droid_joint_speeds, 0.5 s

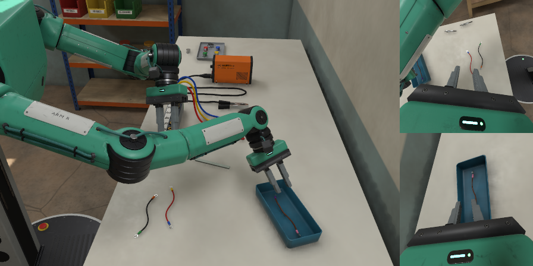R joints 72 19 -79 53 -144 80 118, 841 -274 87, 39 -46 -80, -92 -26 -30, 25. L joints 61 8 -59 98 -107 81 -44, 528 -158 227, -3 -61 -79, -87 41 -28, 32. Torso joints 658. Camera 529 -988 780, 9 82 -57, 99 -11 0

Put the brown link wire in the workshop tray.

[0.12, 0.08, 0.05, 0.37, 0.06, 0.33, 0.07, 0.55, 0.00, 0.00, 0.00, 0.00, 0.00, 0.00, 0.00, 0.71, 0.000]
